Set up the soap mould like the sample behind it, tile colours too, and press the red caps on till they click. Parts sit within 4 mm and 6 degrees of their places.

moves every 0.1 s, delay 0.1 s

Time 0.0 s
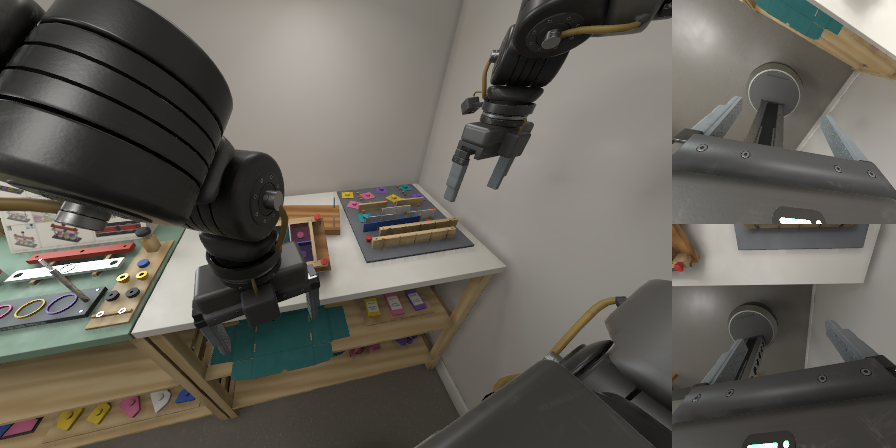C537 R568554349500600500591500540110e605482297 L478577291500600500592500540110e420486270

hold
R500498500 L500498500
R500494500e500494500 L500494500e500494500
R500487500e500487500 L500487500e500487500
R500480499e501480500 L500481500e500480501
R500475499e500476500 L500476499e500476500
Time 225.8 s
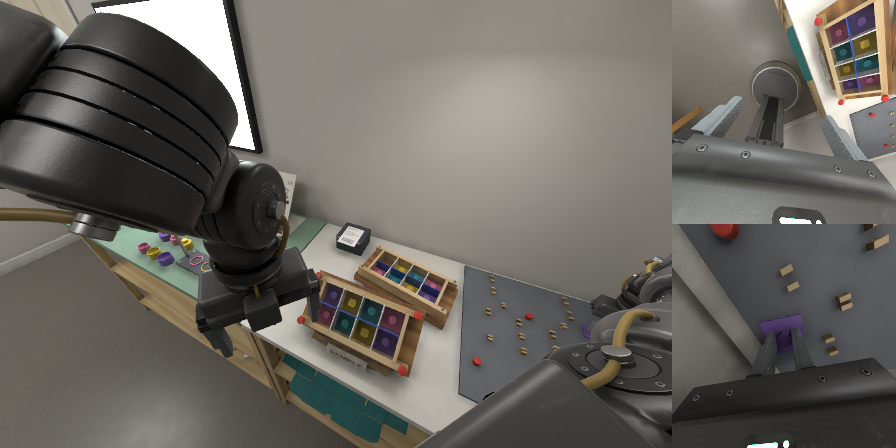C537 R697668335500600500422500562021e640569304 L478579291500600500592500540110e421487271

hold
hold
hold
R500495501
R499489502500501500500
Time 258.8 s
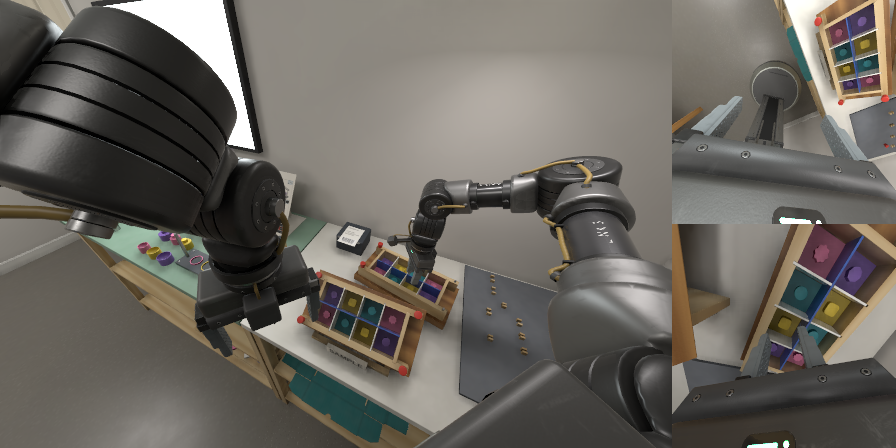C537 R570645366499600500488500599038e615549335 L478579291500600500592500540110e421487270

R555505472500479499500
R554505472500479500500
R554505471500480500500
R555504471500480500500
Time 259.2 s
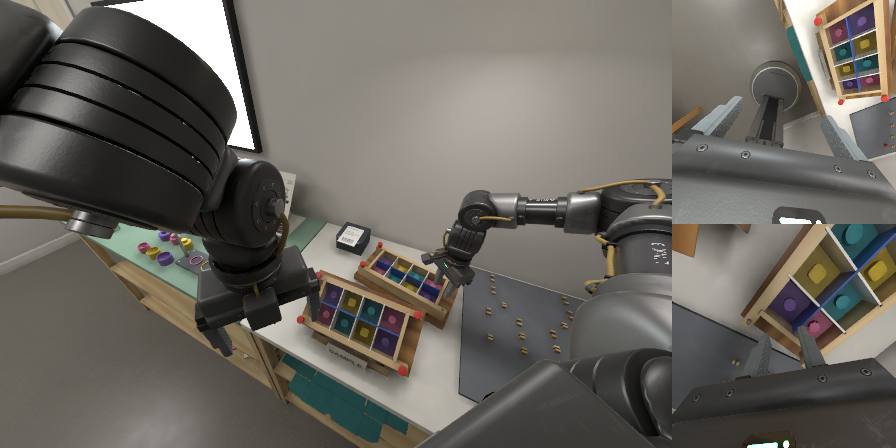C537 R588647357500600500465500594038e632553318 L478579291500600500592500540110e421487270

R554504471500480500500
R554505471500479500500
R554505471500479499500e526513449
R554505472500479499500e522506450
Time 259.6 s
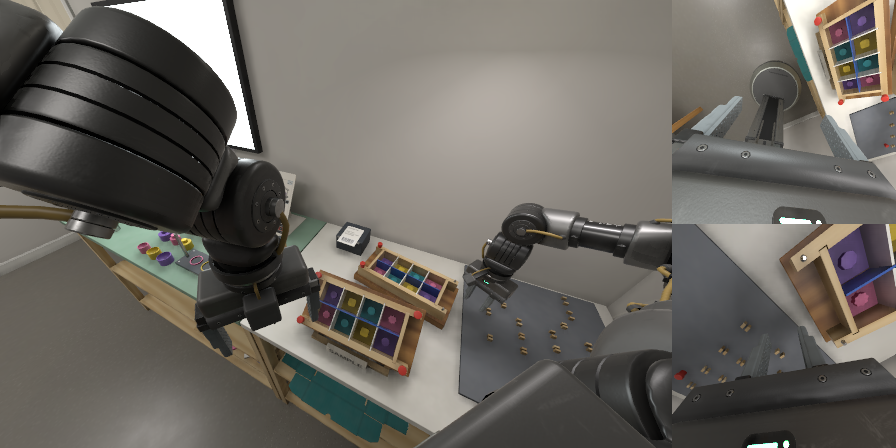C537 R612649344499600500438499579038e644559298 L478579291500600500592500540110e421487270

R554505472500480499500e517499455
R555505472500480500500e514495458
R555504472500480500500e511490461 Le500499500
R555504472500479500500
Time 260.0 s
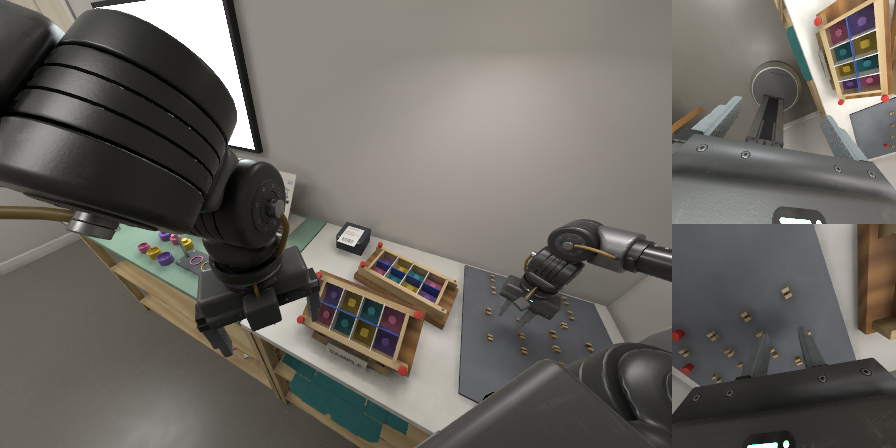C537 R630651335499600500422500562038e650558281 L478579291500600500592500540110e421487271

R554504472500479499500
R554504472500479499500
R554505471500480499500
R554505471500480500500e502496478
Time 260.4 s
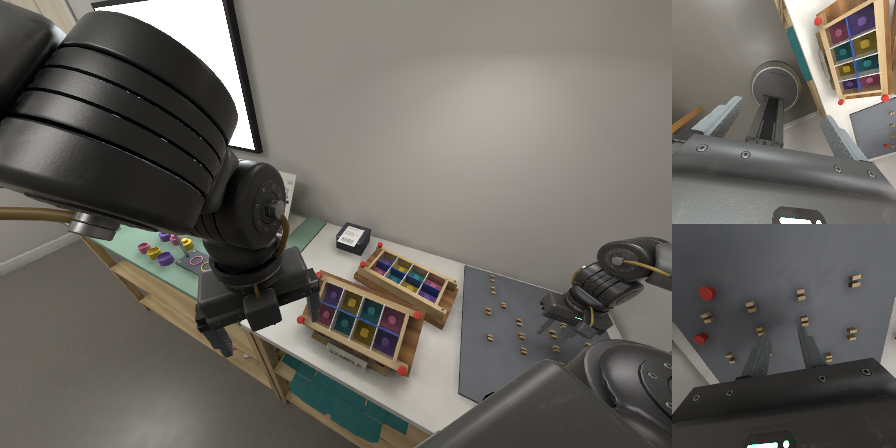C537 R651653324500600500408500539038e652554269 L478579291500600500592500540110e421487270

R554505472500479500500
R553507473501479500500
R552509473500480500500
R542513477500483500500
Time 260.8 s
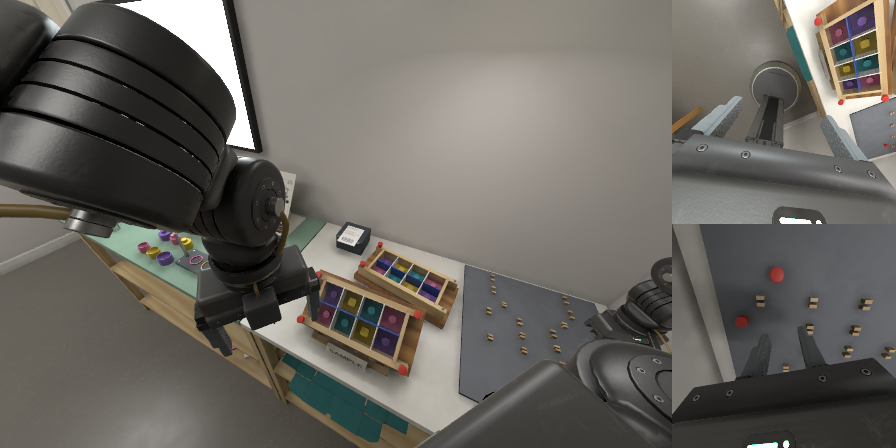C537 R674655312499600500400499510038e652552265 L478578291500600500592500540110e421486270

R531515484500486499500
R517515491
R507512497500496499500
R500507500
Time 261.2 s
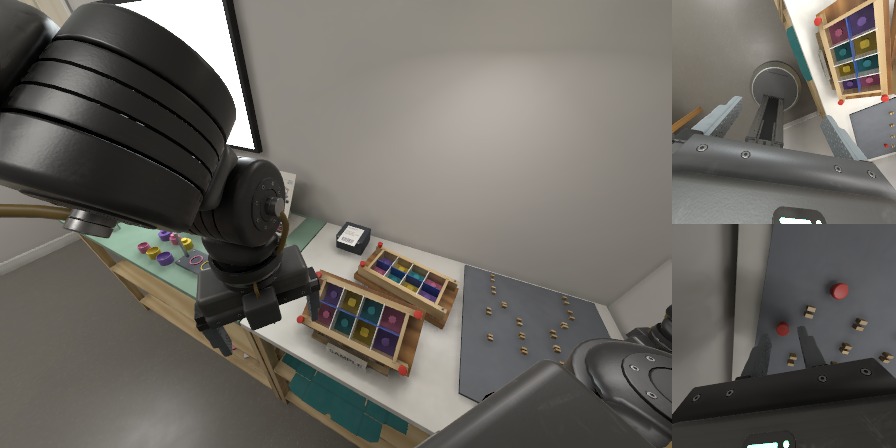C537 R683660307500600500400500497038e652554268 L478578291500600500592500540110e421486270

R499503500500500500500
R499500500e499505497
Re500504497
hold
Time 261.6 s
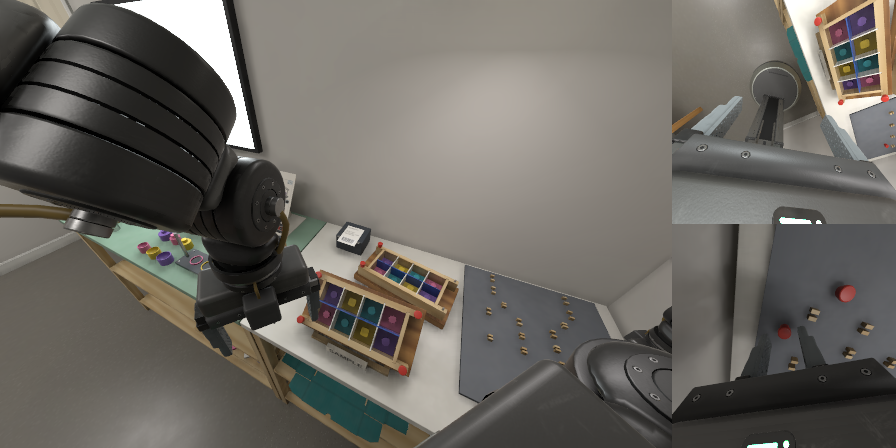C537 R683662308500600500400500497038e652555267 L478579291500600500592500540110e421487270

R500500499
R499502500
R499506501
R498511501
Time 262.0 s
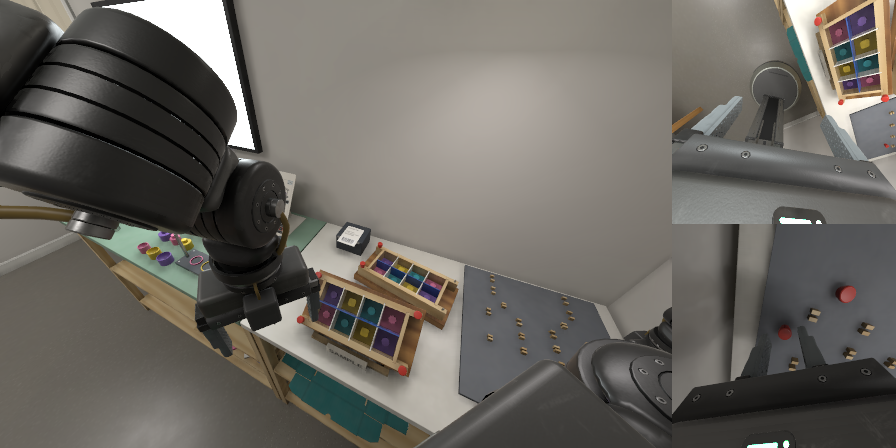C537 R683663308500600500400500497038e652556268 L478579291500600500592500540110e421487270

R499513501
R500511500
hold
hold
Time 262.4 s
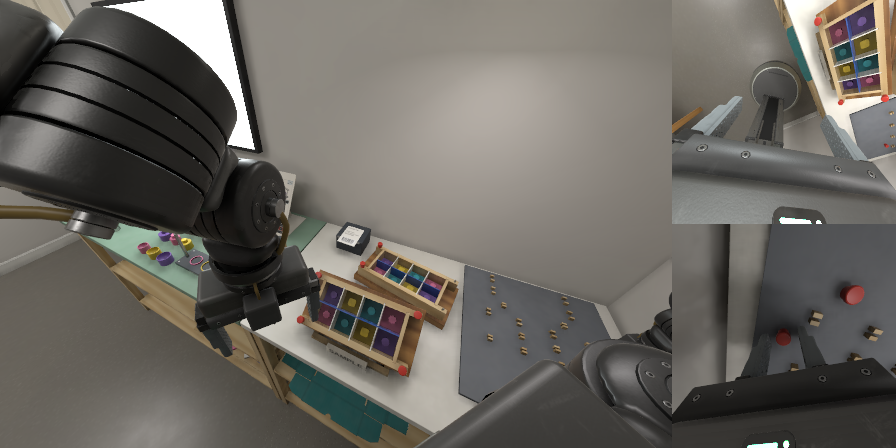C537 R682667308500600500400500497038e652558270 L478579291500600500592500540110e421487270

hold
R499499500500500500462
R500500500
R500500500
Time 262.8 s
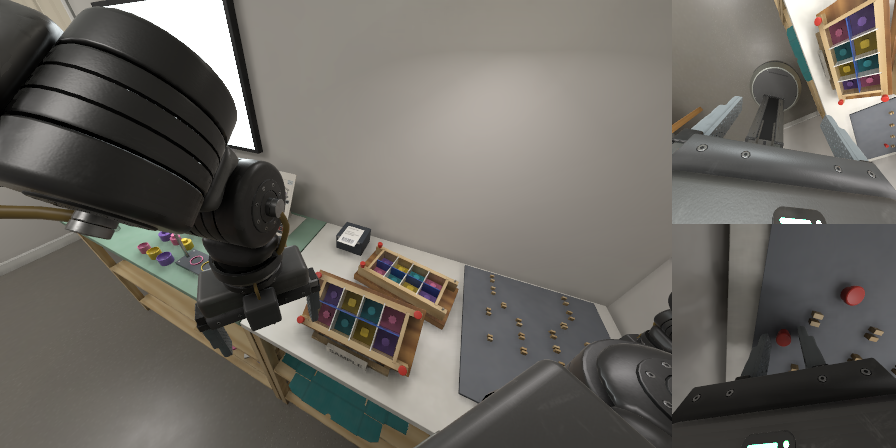C537 R682667308500600500400500497025e652558270 L478579291500600500592500540110e421487270

hold
hold
hold
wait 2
R500494500
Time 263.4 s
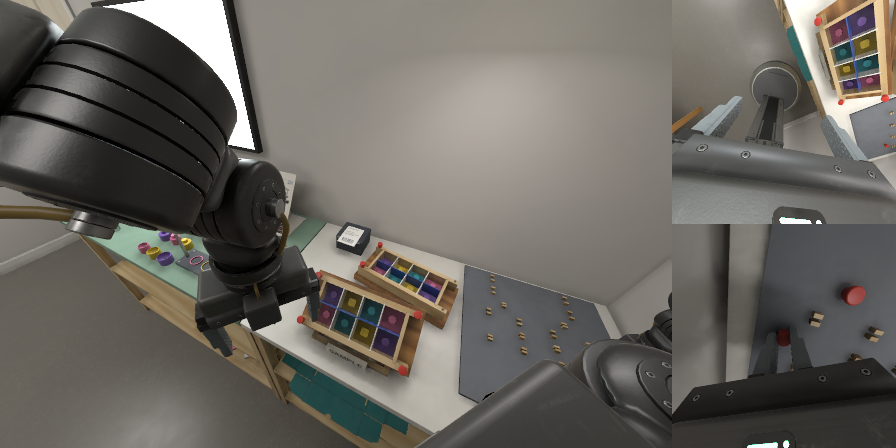C537 R682667308500600500400500497018e652558270 L478579291500600500592500540110e421487270

R498488501500499500500
R489479508500495500500
R477475517500490500500
R464476527500486500500
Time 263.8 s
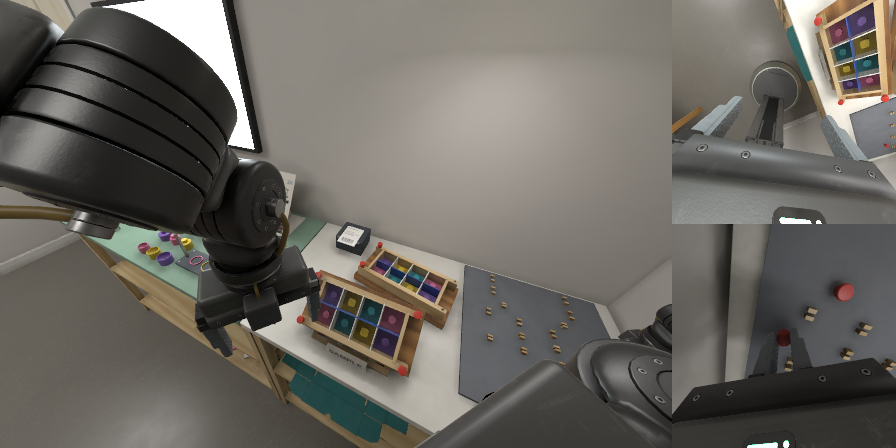C537 R677659312500600500401500489018e652553268 L478579291500600500592500540110e421487270

R457481533500484500500e499494508
R453485537500483500500e498499514
R453488538500483500500e497501520
R453490537500483501500e495502526
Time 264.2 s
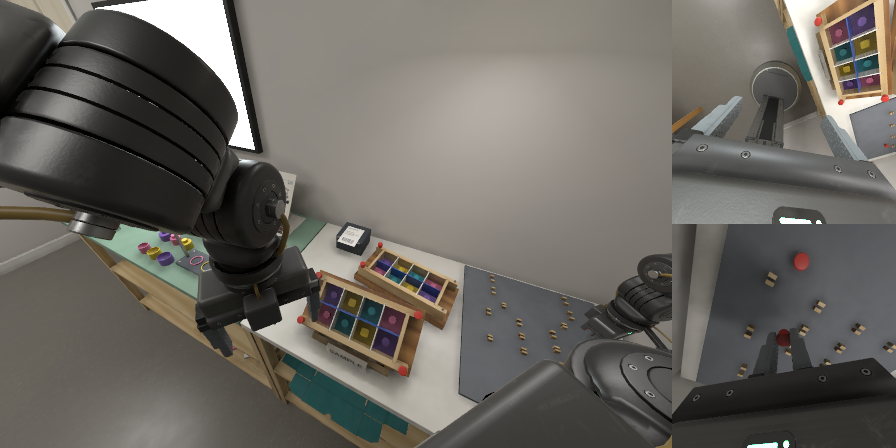C537 R662654324501600500405501470018e651552273 L478579291500600500592500540110e421487270

R453490537500483501500e495504527
R453489537500483500500
R452490537500483500500
R452490537500483500500
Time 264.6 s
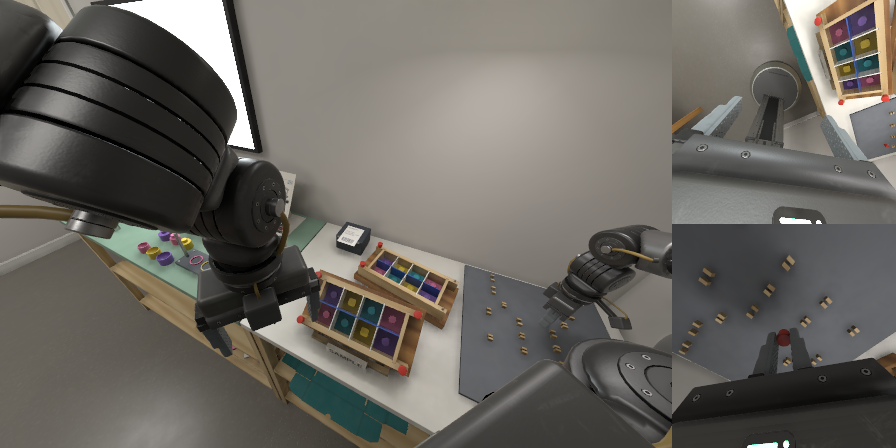C537 R642649340500600500415500447018e649553284 L478578291500600500592500540110e421486270

R452490538500483500500
R453490537500484500500
R452489537500484500500
R452490537500483500500
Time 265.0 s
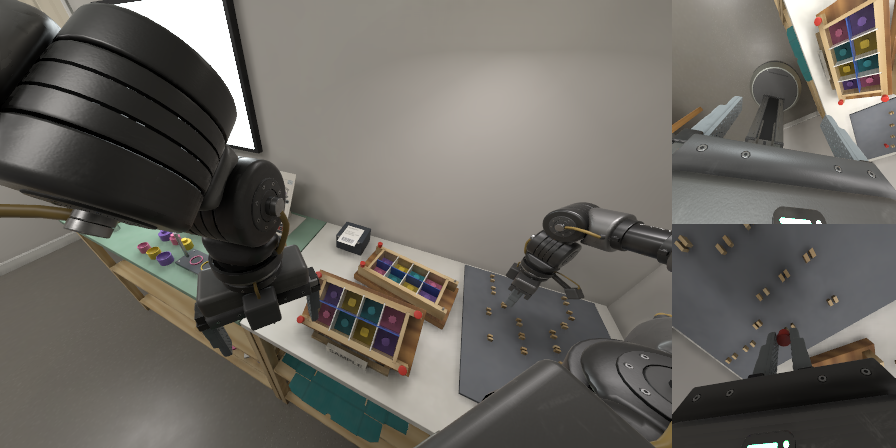C537 R624645354500600500429500429018e644556299 L478578291500600500592500540110e421486270

R453490537500483500500
R453492537500483500500
R455495536500484500500e472503543
R462502530500487500500
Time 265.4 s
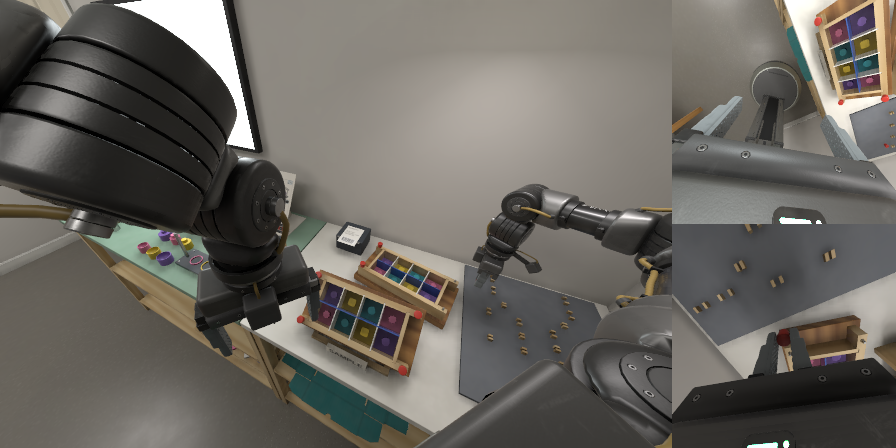C537 R608643366500600500444500417018e634559315 L478578291500600500592500540110e421487270

R473507522500490500500
R485511511500494500500
R494510504
R500506500
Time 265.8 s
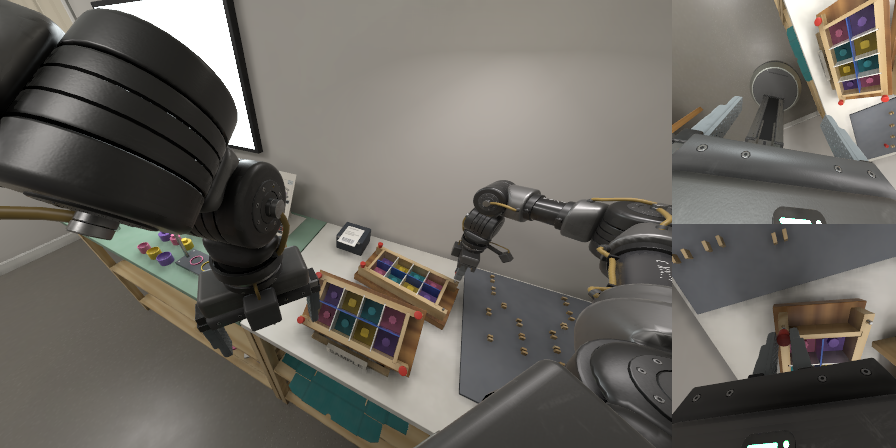C537 R601647372500600500453500412018e628560322 L478579291500600500592500540110e421487270

hold
R500500499
hold
hold
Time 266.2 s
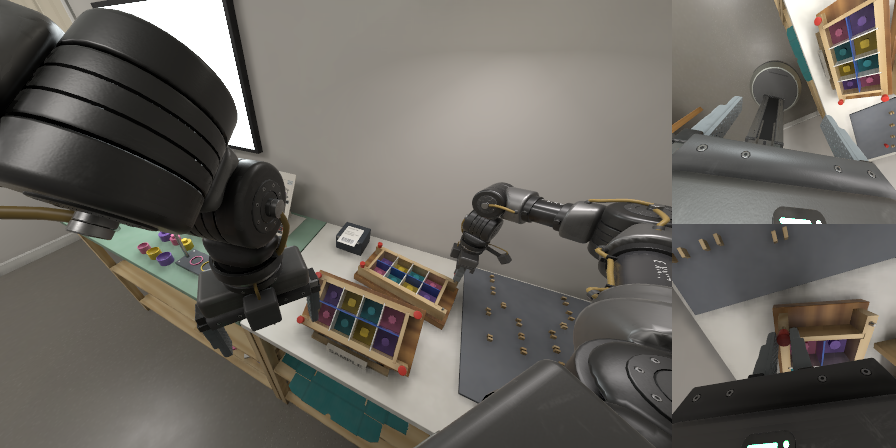C537 R601647372500600500452500412018e628560322 L478579291500600500592500540110e421487270

R500501500
R500502500
R500504499
R500504500
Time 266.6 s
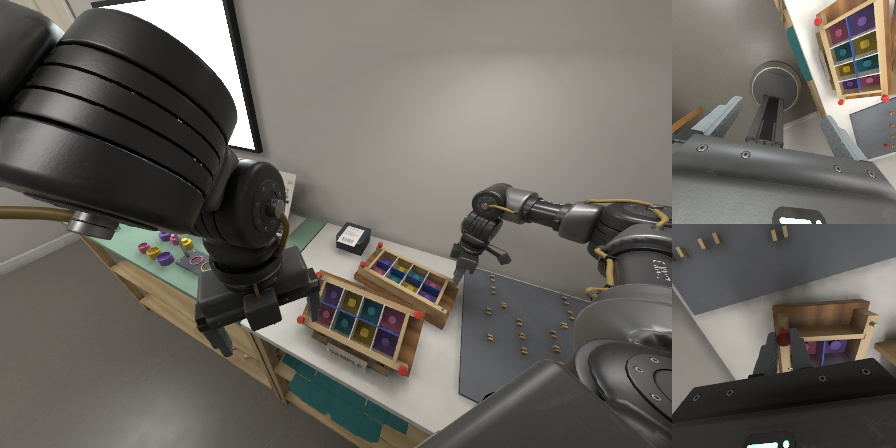C537 R601648372500600500452500412018e628561322 L478579291500600500592500540110e421487270

R500505500
R500505500
R499506499
R500506499
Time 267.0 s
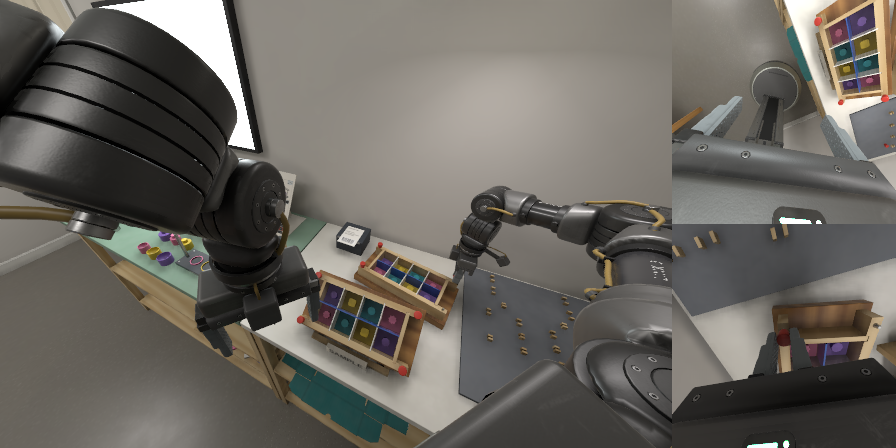C537 R601650372500600500452500412018e628561323 L478579291500600500592500540110e421487270

R499506500
R499506500
R499505500
R499507500
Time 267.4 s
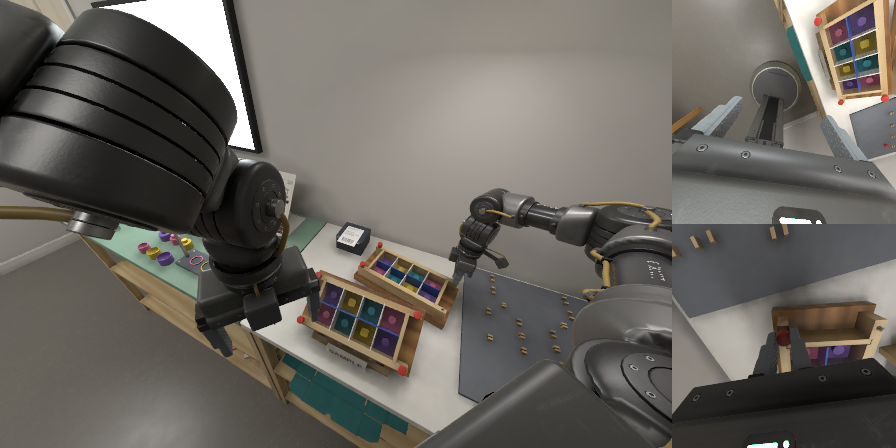C537 R601651373501600501452501412018e628562323 L478579291500600500592500540110e421487271

R500500500
hold
hold
hold
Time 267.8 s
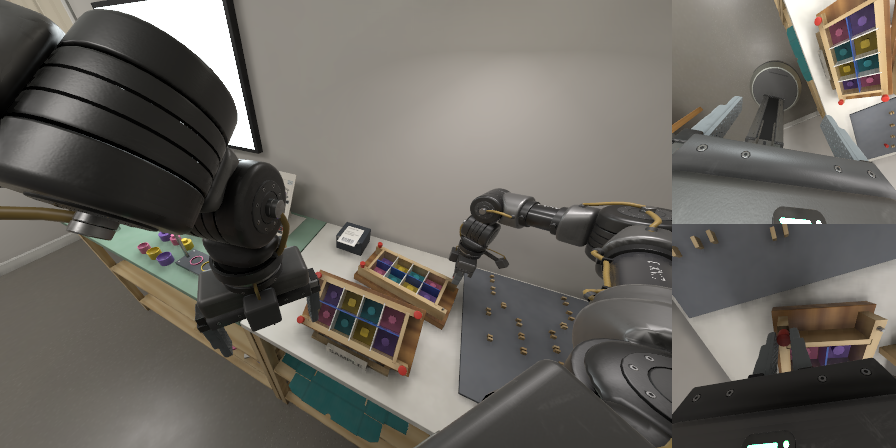C537 R601651372500600500452500412018e628562323 L478579291500600500592500540110e421487270

hold
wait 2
R499502500
R499505500
R499507500
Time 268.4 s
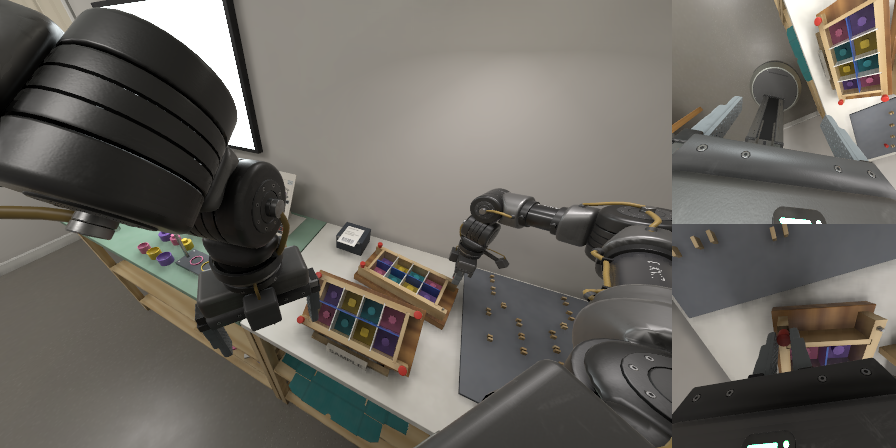C537 R601651373501600500452501412018e628562323 L478579291500600500592500540110e421487271

R499509500
R499512500
R499514500
R500502502500500500500
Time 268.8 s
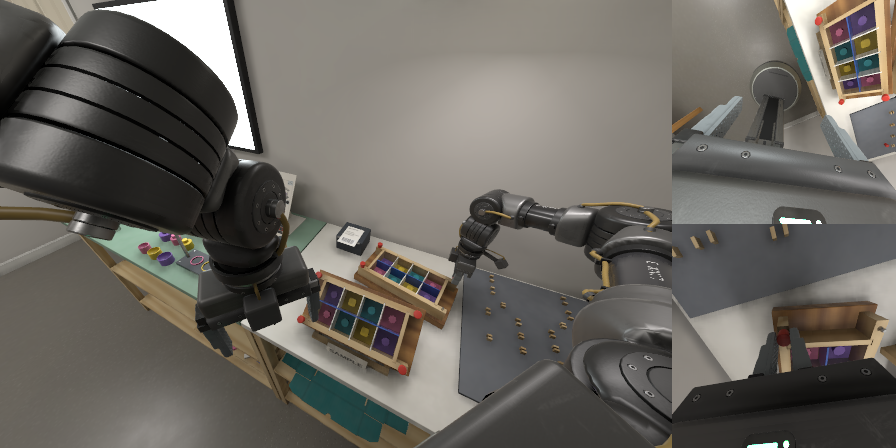C537 R601652373501600501452501412018e628562324 L478579292500600500592500540110e421487271

R500501501
R500501501499500501500
hold
R499501501
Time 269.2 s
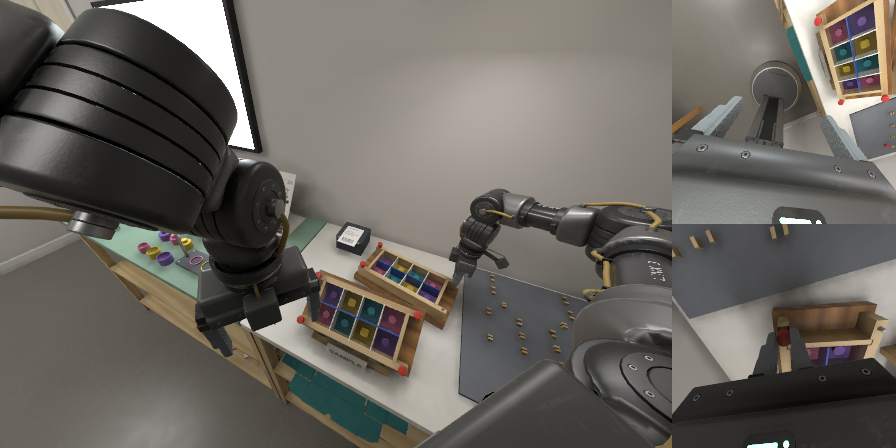C537 R601651372500600500452500412018e628562323 L478579291500600500592500540110e421487270

hold
R499501501500500500514
R499501500
hold
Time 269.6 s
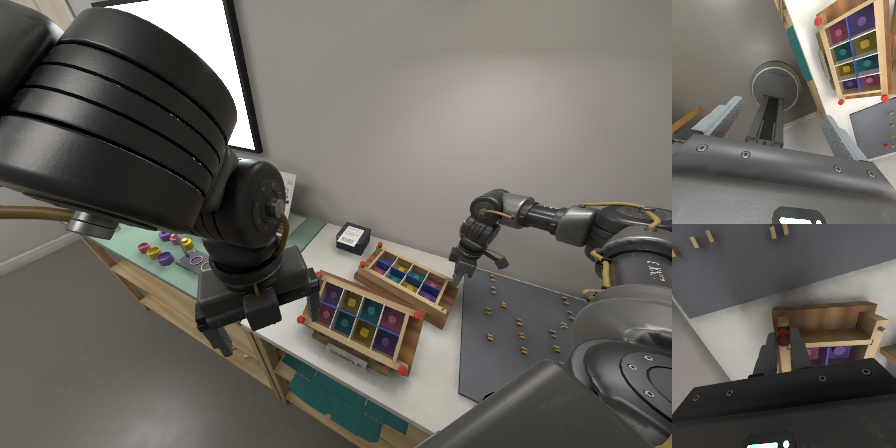C537 R601652372500600501452501412029e628562323 L478579291500600500592500540110e421487270

R499501500
hold
R500493499
R500483499
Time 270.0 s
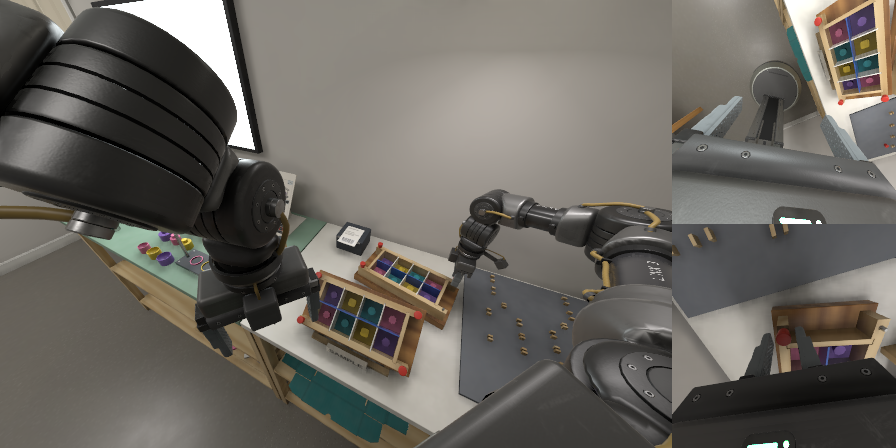C537 R601651372500600500452500412032e628562323 L478579291500600500592500540110e421487270

R508477490500502500500
R519479476500505500500
R531488462499508500500
R536496455500509501506
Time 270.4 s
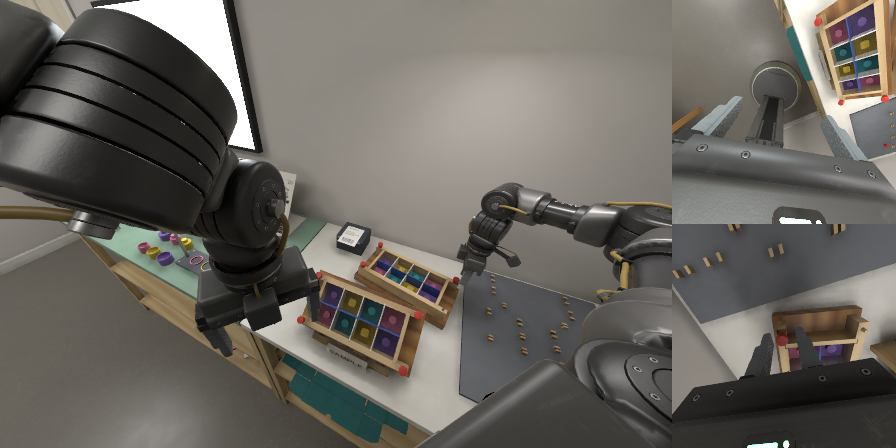C537 R609644363500600500446500416032e635559314 L478579291500600500592500540110e421487270

R539504452500509501500
R539507452500509500500
R538508453499509500500
R538508453499509500500
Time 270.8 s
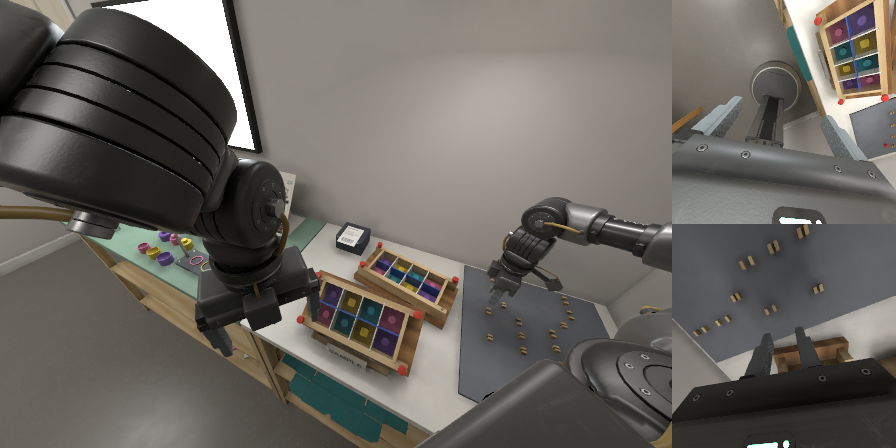C537 R623646345500600500436500423032e645555296 L478579291500600500592500540110e421487270

R539508452500509500500e518490449
R539508452500509500500e515491449
R538509452500510500500e512492450
R538509453500509500500
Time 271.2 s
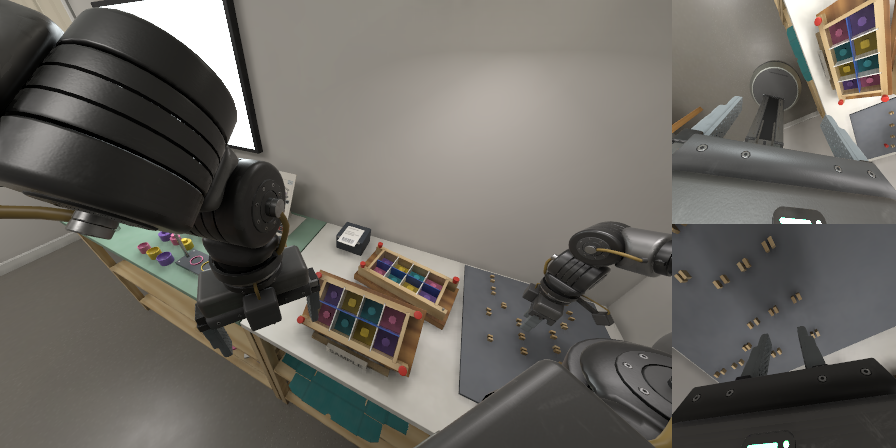C537 R636649329500600500428500430038e651551277 L478579291500600500592500540110e421487270

R538509453500509500500
R538508454500509500500
R538510453500509500500e501495461
R538512454500509500500e500499464
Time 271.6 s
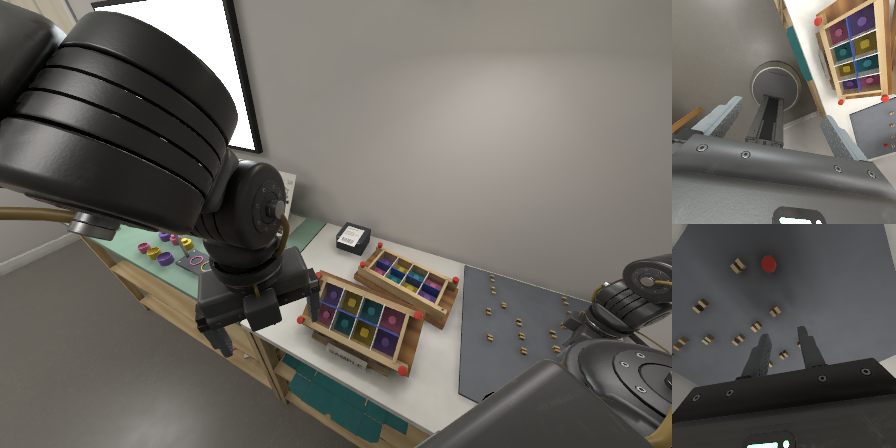C537 R651653311500600500420500439038e652547261 L478579291500600500592500540110e421487270

R532516460500508500500e500503471
R524517470500507500500e500506481
R513517483e500508494
R506514493500502500500
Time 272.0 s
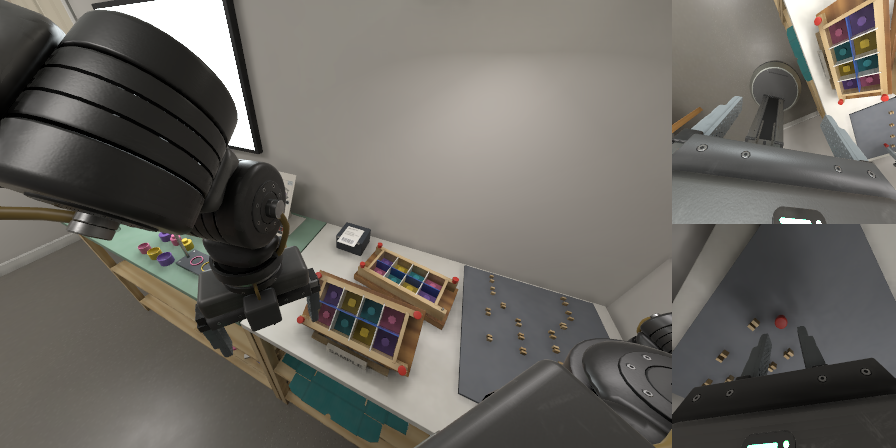C537 R661660299500600500415500447038e652549253 L478579291500600500592500540110e421487271

R501508500
hold
hold
hold
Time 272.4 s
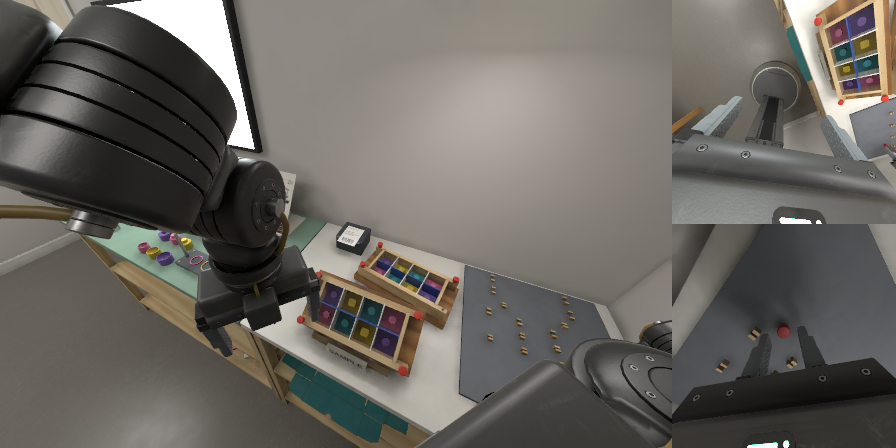C537 R661661298500600500415500447038e652550254 L478578291500600500592500540110e421487270

hold
R499505500
R499510500
R500513500
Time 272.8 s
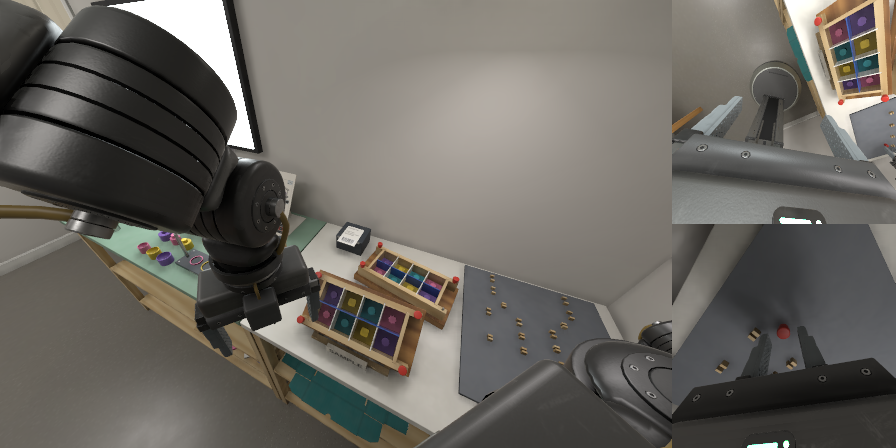C537 R661663298500600500415500447038e652551254 L478578291500600500592500540110e421487270

R500512499
R500508500
hold
hold
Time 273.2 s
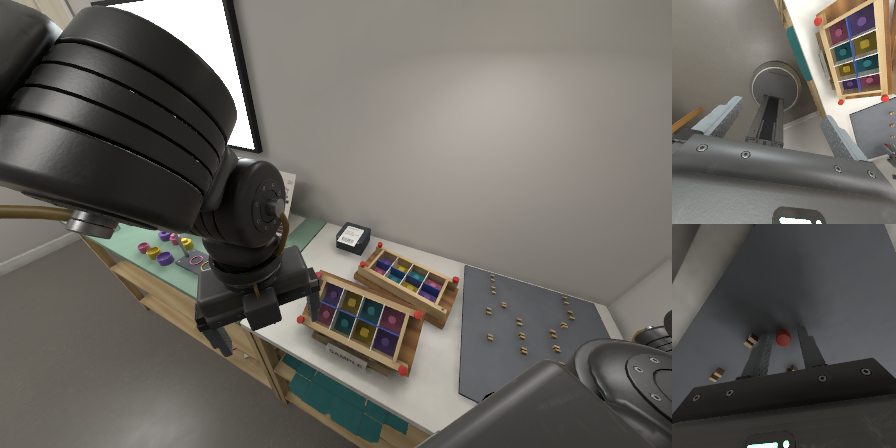C537 R661667298500600500415500447038e652553256 L478578291500600500592500540110e421487270

R500499500500500499462
hold
R500500499
hold
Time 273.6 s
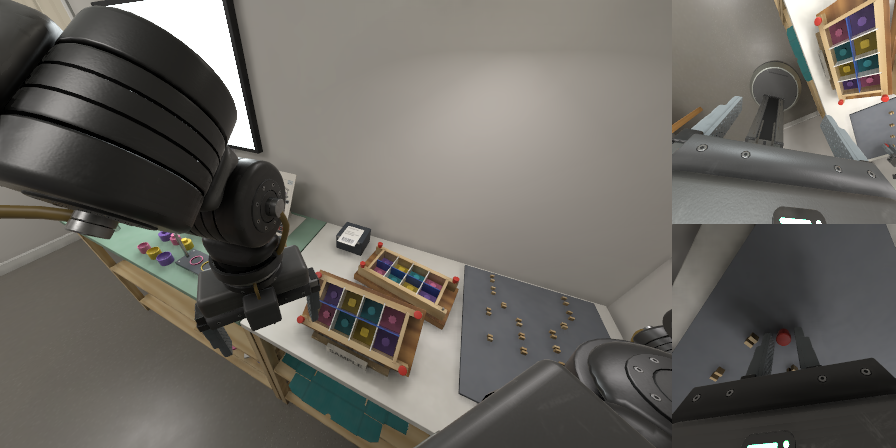C537 R661666298500600500415500447018e652553256 L478578291500600500592500540110e421487270

hold
hold
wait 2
R500494500
R498488501
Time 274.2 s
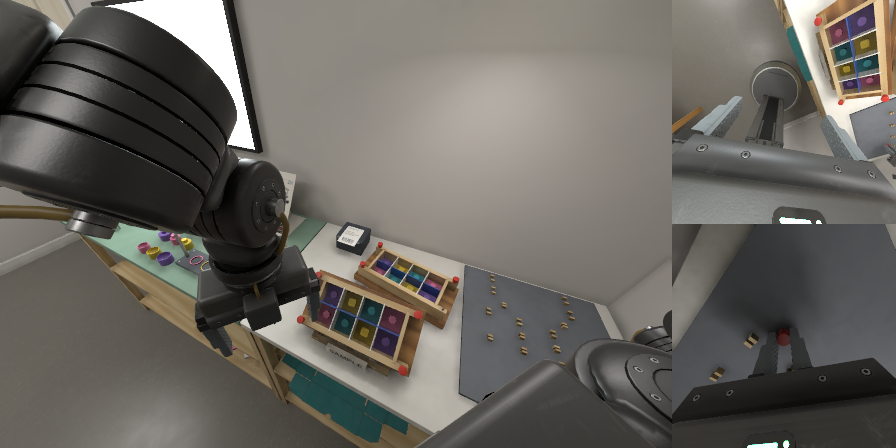C537 R661665298500600500415500447018e652552255 L478579291500600500592500540110e421487270

R487479507
R474474515e500490499
R461475523e500496507
R454480528
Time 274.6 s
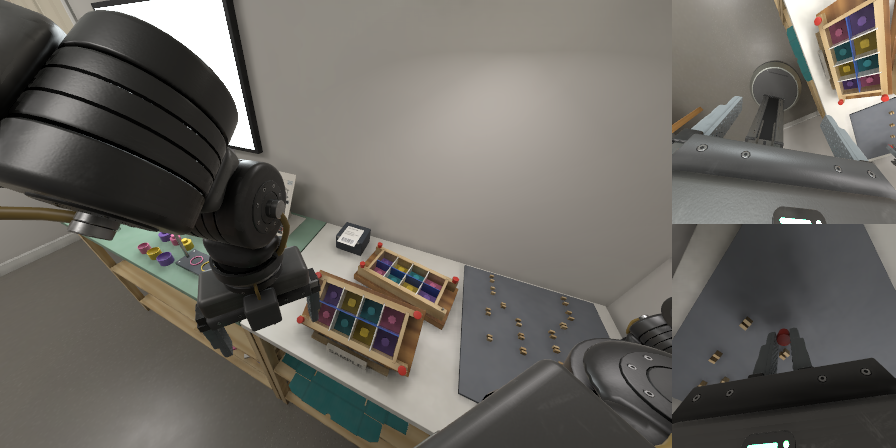C537 R651657304501600500415501447018e652549255 L478579291500600500591500540110e421487271

R449485531
R448486532
R447488531
R447489531e497509540
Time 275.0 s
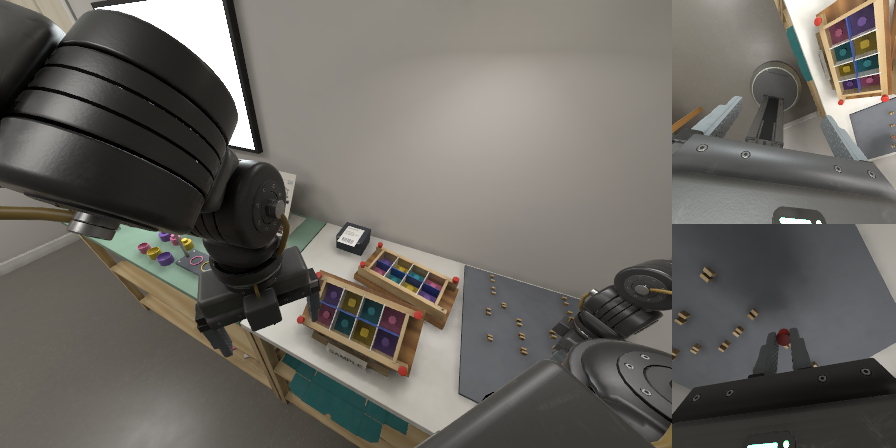C537 R631651316501600500415501447018e652550267 L478579291500600500592500540110e421487270

R447489531e494513544
R448488532
R448488531
R448489531
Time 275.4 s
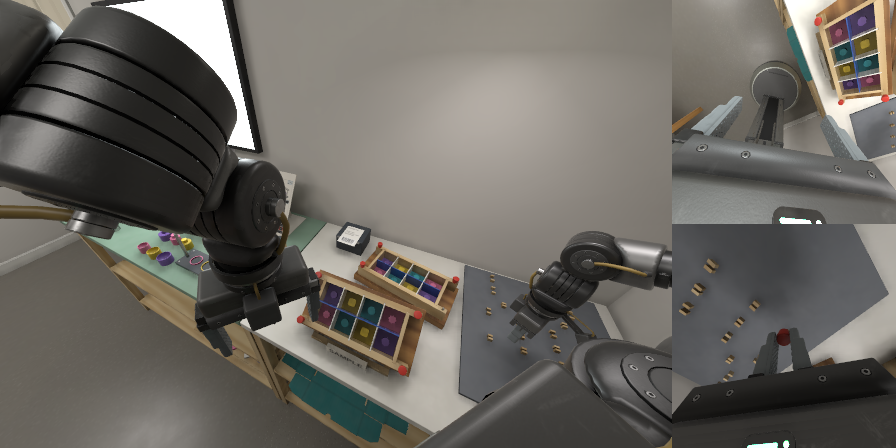C537 R614647327501600500415501447018e649553285 L478578291500600500592500540110e421487270

R447489531
R447489531
R448491531
R449494530
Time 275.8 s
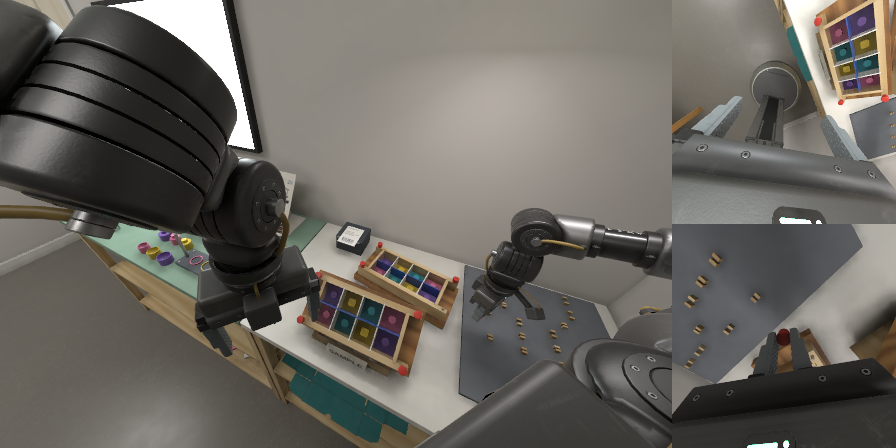C537 R594643339500600500415500447018e640557306 L478578291500600500592500540110e421487270

R458501525
R469507518e478503531
R483510509
R494509503
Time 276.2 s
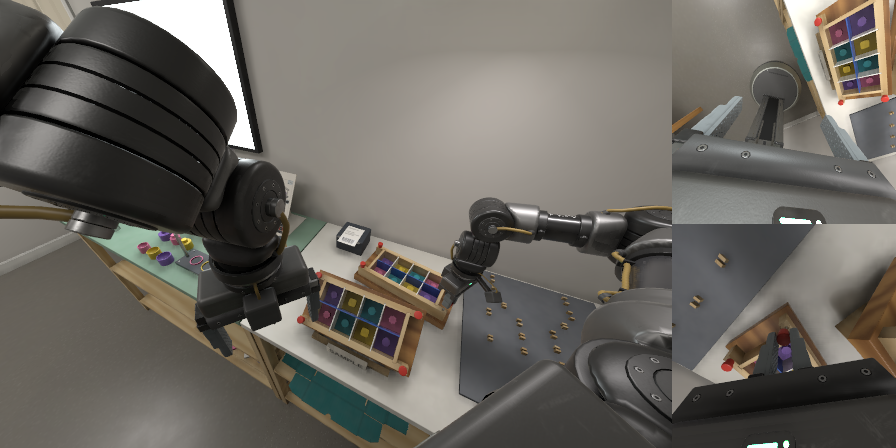C537 R581646346501600500415500447018e631559319 L478579291500600500592500540110e421487270

R500506500
hold
hold
hold
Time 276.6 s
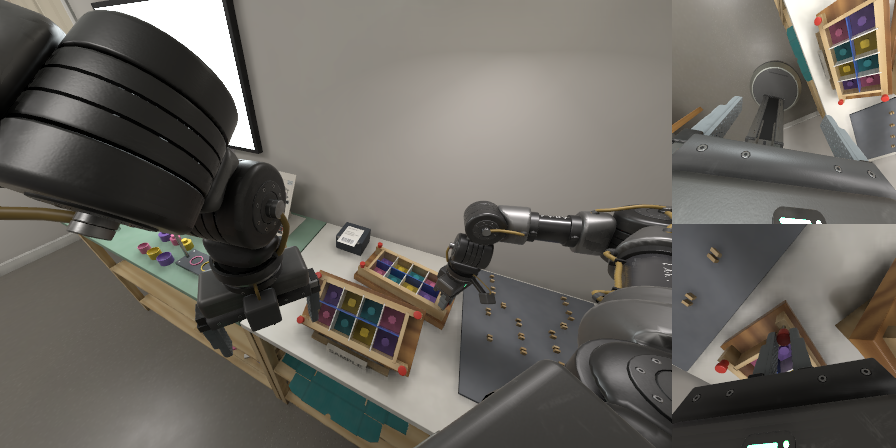C537 R581647347500600500415500447018e630560320 L478579291500600500592500540110e421487270

hold
R500502499
R500503499
R500505499
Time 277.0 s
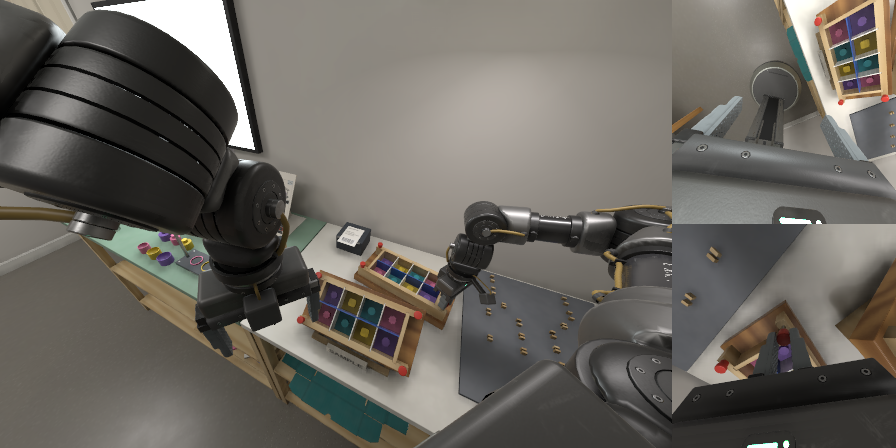C537 R581647347500600500415500447018e631560320 L478579291500600500592500540110e421487270

R500505500
R500505500
R500505500
R500505499
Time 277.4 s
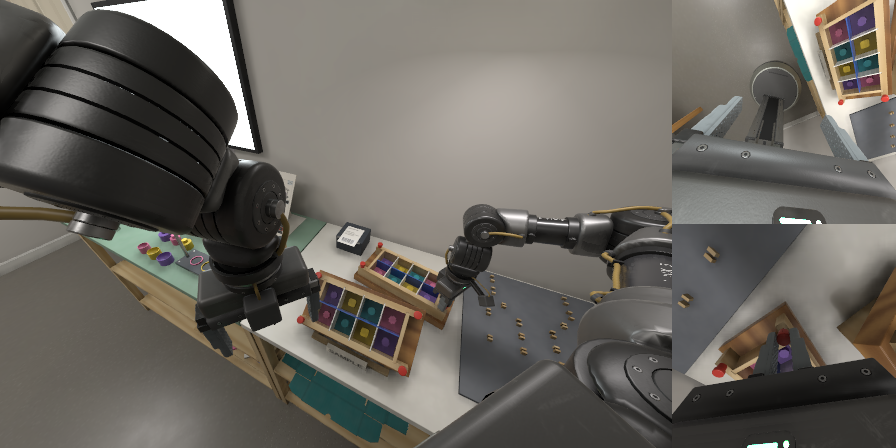C537 R581649346500600500415500447018e630561320 L478579291500600500592500540110e421487270

R500506500
R499506500
R499506500
R500500500
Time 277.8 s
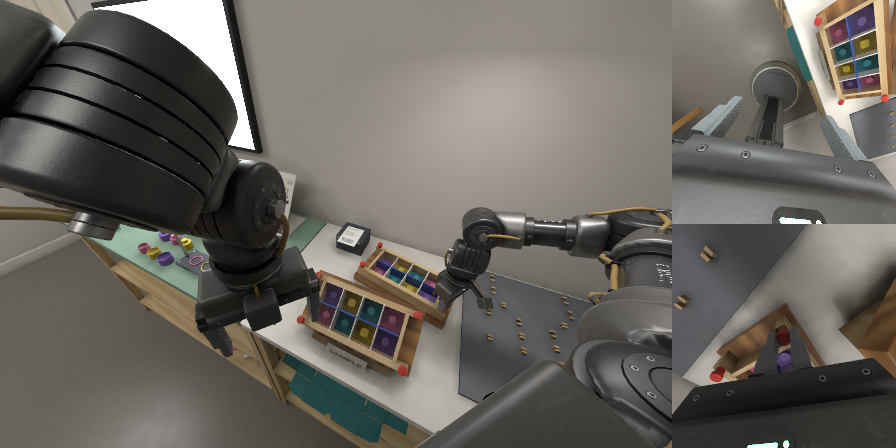C537 R581651347501600500415501447018e630561320 L478579291500600500592500540110e421487271

hold
R500500500
hold
hold
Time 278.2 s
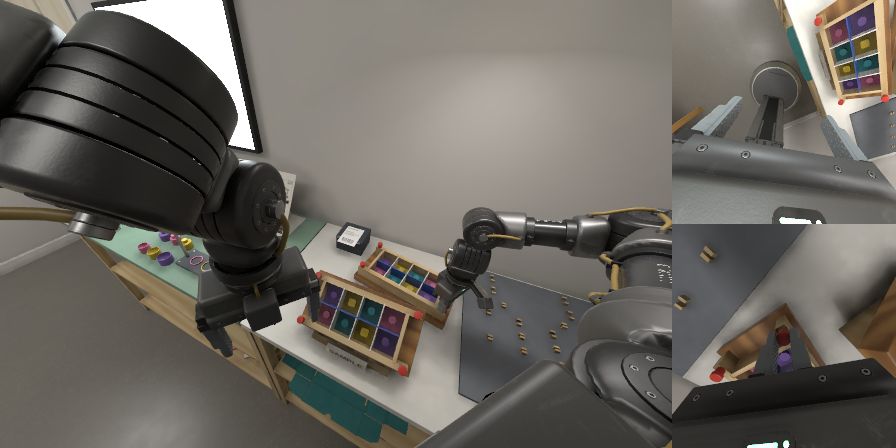C537 R581651346500600500415500447018e630561320 L478579291500600500592500540110e421487270

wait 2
R499502500
R499504500
R500506500
R500509500
R500511500
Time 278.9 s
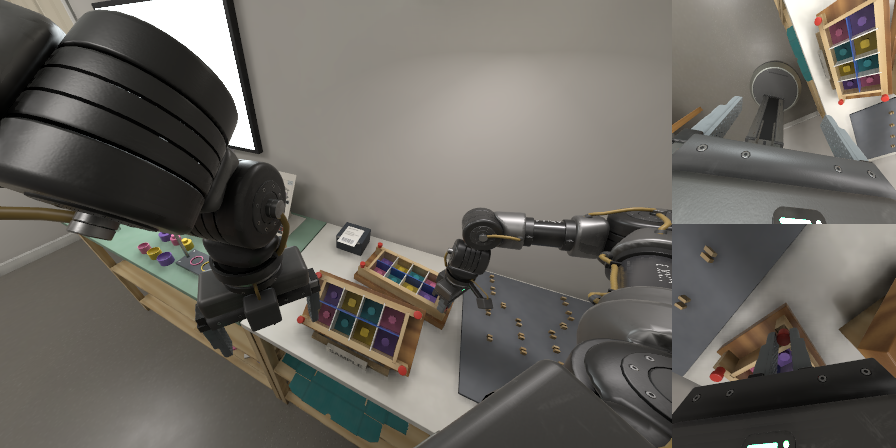C537 R581651347501600500415501447018e630562321 L478579291500600500592500540110e421487271

R499513500
R500501502500500500500
R500501501499500501500
hold
